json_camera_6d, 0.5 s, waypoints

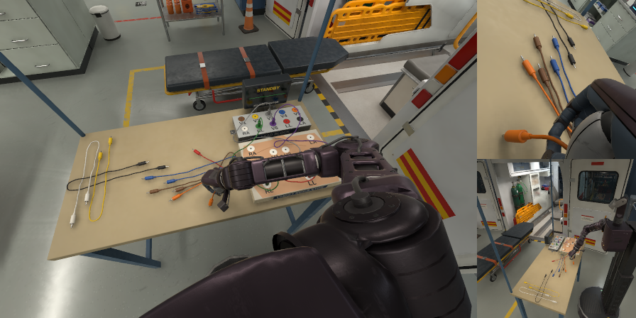R -82 106 631, -2 58 82, -85 -44 29, 0, tips 14 30 90, 17 38 90, 5 38 52, -9 36 47, -18 35 43. Base. Head -28 57. Camera 1495, 0 -54 -84
{"arm": {"position": [-0.082, 0.106, 0.631], "rotation": [-0.530, 0.686, -0.498, -0.848, -0.443, 0.292], "gripper": 0.000, "thumb": [0.014, 0.030, 0.090], "index": [0.017, 0.038, 0.090], "middle": [0.005, 0.038, 0.052], "ring": [-0.009, 0.036, 0.047], "little": [-0.018, 0.035, 0.043]}, "base": [0.000, 0.000, 0.000], "head": [-0.489, 0.996]}

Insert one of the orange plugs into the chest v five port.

{"arm": {"position": [-0.073, 0.113, 0.653], "rotation": [-0.530, 0.712, -0.461, -0.848, -0.447, 0.285], "gripper": 0.000, "thumb": [0.016, 0.041, 0.084], "index": [0.020, 0.027, 0.081], "middle": [0.005, 0.038, 0.052], "ring": [-0.009, 0.036, 0.047], "little": [-0.018, 0.034, 0.043]}, "base": [0.000, 0.000, 0.000], "head": [-0.487, 0.996]}
